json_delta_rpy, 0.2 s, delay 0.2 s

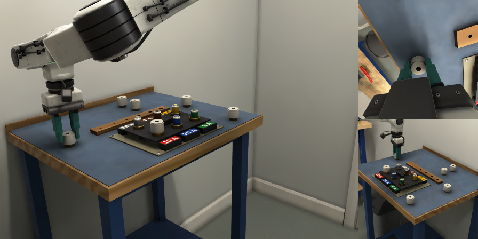R 818 14 32, 0 0 -100, -66 -75 0, 35. Base. Camera 334 826 373, 20 -93 -32, -98 -20 -3

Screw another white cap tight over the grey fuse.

{"arm": {"position": {"x": -9.3, "y": -5.3, "z": 13.6}, "rotation": {"roll": -0.4, "pitch": -0.2, "yaw": 1.5}, "grip": 0.26}}
